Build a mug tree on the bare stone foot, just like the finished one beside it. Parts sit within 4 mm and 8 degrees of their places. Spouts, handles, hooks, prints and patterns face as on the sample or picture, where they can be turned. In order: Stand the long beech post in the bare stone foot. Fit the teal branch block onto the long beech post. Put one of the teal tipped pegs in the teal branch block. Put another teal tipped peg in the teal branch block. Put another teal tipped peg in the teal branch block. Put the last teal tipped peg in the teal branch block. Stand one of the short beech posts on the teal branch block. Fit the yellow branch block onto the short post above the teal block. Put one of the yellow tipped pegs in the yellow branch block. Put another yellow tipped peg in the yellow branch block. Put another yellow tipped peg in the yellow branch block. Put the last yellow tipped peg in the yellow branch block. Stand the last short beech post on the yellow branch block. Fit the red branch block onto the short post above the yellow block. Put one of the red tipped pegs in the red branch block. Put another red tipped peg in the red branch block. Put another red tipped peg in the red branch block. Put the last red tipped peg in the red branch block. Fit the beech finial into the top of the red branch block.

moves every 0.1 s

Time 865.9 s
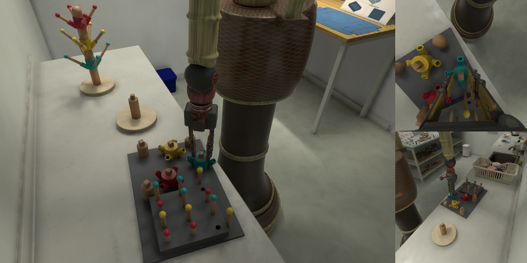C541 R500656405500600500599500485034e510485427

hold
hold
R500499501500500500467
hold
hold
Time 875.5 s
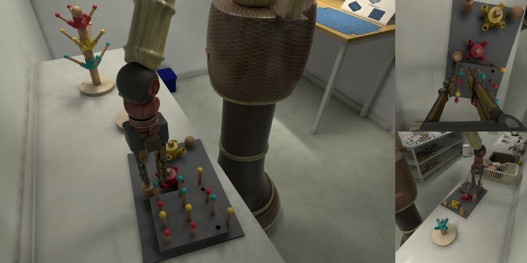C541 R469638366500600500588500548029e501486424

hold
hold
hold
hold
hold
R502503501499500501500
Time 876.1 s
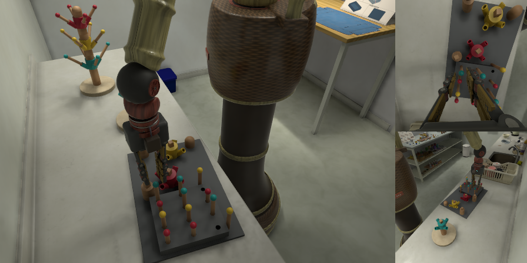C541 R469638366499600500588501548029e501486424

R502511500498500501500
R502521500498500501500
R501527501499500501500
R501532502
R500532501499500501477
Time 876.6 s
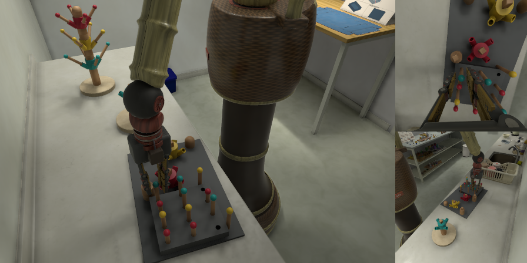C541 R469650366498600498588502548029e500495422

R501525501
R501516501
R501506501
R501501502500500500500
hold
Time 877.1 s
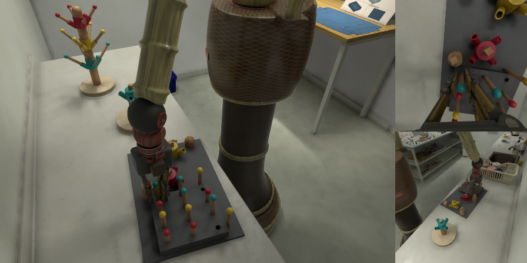C541 R469659366498600497588503548018e499502420

R501498501500500500482
hold
hold
hold
hold
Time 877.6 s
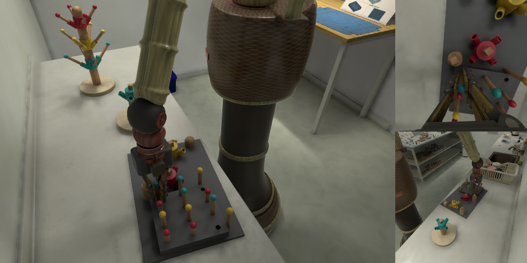C541 R469659366498600498588503548011e499502420

hold
R501491502
R501482502
R500473501
R501468503
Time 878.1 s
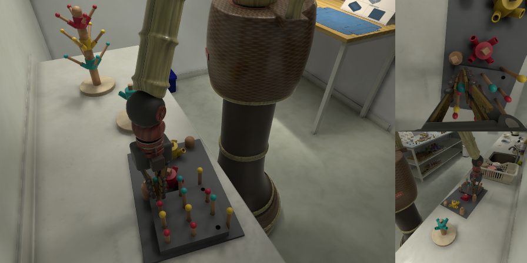C541 R469653366498600497588504548011e500497422

R504464512502500500500
R505463521504501502500
R503468528505501503500
R499475534507501505500
R491482547511501506500
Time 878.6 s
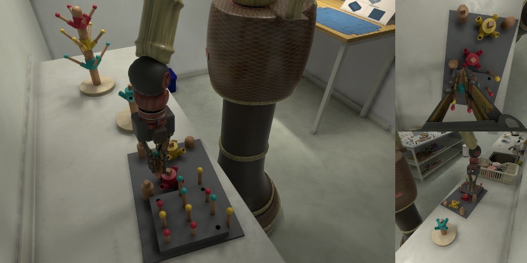C541 R470637377493600503588504547011e503481427

R483484557515502508500
R475487564518503509500
R470490566521503509500
R467492567523503508500
R466493567524503506500
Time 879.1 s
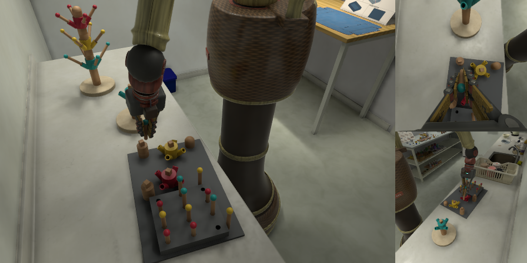C541 R456632408481592534590502544011e499478432

R467493567524504503500
R469492566522504501500
R472490560519504499500
R478491553515503497500
R486493539510502497500
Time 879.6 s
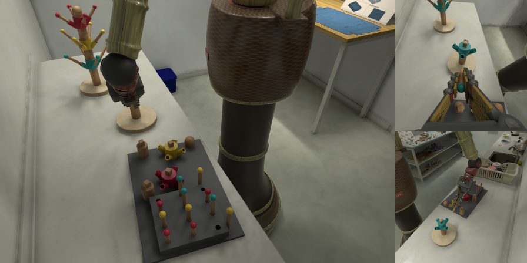C541 R440628439485575564592487537011e486485436

R492495524505502498500
R496497511503501499500
R499498504
hold
hold
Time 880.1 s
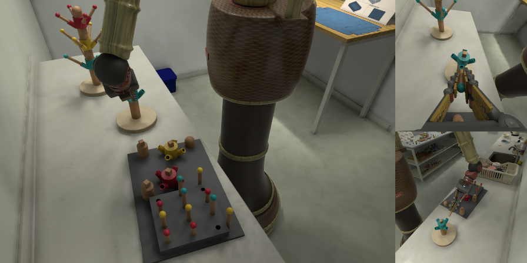C541 R438628445487572568592483534011e483487438

hold
hold
hold
hold
hold
R499498506
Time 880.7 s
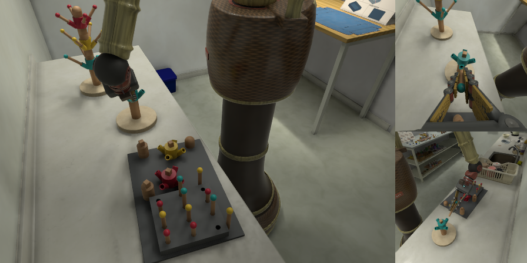C541 R438628445487572568592483534011e483487438

R497498510
R498501513499501500500
R499504511
R500507509
R501507506501497497500
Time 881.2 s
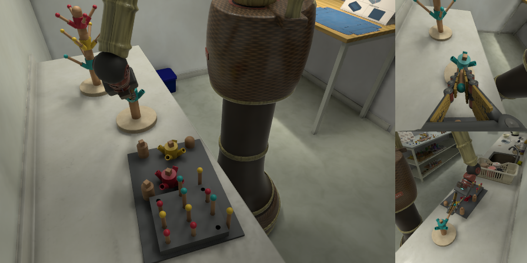C541 R436629449488572568593483534011e481487440

R502507503504482483500
R503508502506467467500
R502506502508459459500
R503504501509458456500
R504505501510458456500
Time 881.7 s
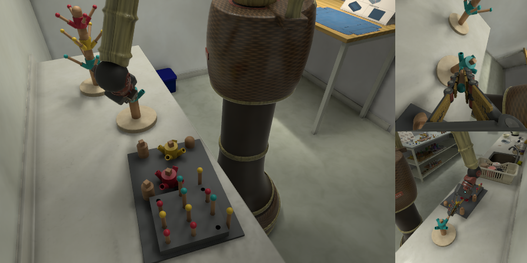C541 R437633450489569571542438566011e479492437

R505505501510458455500
R504504502509459454500
R503502503507461453500
R502501503507462453500
R502501503506467459500
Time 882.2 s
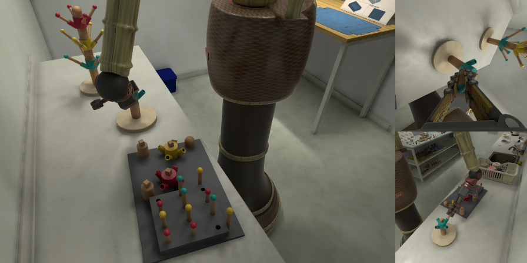C541 R438634449490565575449432552011e478496434

R500501502501493490500
R499501502496522523500
R498501502494539542500
R498501502494542547500
R499501502494541548500
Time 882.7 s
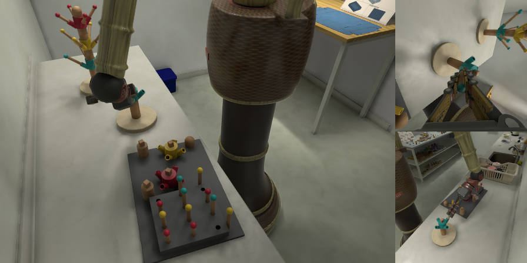C541 R437635450493565576469426560011e477498435

R500501502495540549500
R501501502495539549500
R501501502495536545500
R501501502496524529500
R501501502498510512500
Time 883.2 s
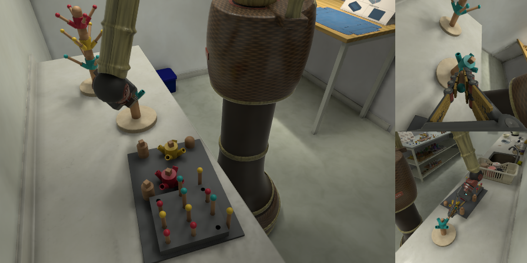C541 R436635450491565576567448553011e478498436

hold
hold
R502501503501484482500
R503502505503467464500
R504503507504459455500
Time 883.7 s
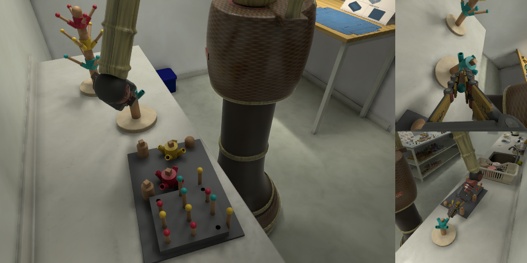C541 R436635450490565576554440559011e478498435

R504503507505459453500
R504503507506459452500
R504502506507460452500
R503502506507461452500
R502502505507464455500
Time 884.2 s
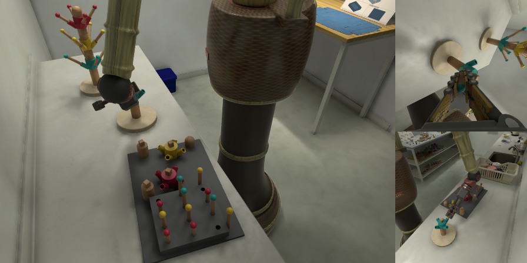C541 R437636452489564576440434546011e478497434

R502502505504477470500
R502502504
hold
hold
R501503504496517518500
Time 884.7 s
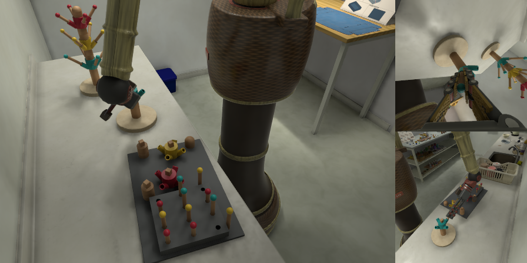C541 R437636452489563577418451529011e477498434

R500503505494534536500
R499504505493541545500
R499504505494542547500
R500504504493541548500
R500504504493540549500
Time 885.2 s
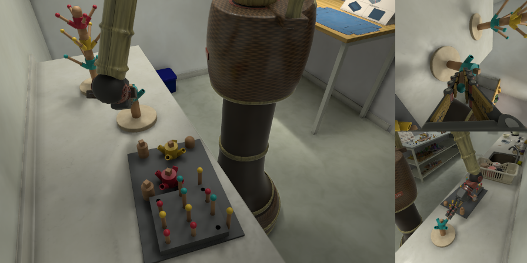C541 R436636452492564576502424564011e476499436

R501504504493540549500
R501504503494537545500
R501505503495524529500
hold
hold
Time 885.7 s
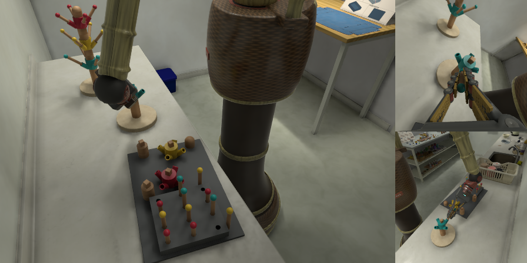C541 R436636452490563577571450550011e477500436

R502504504
hold
R503501504494500500500
R504499503492499500500
R504496502490498499500
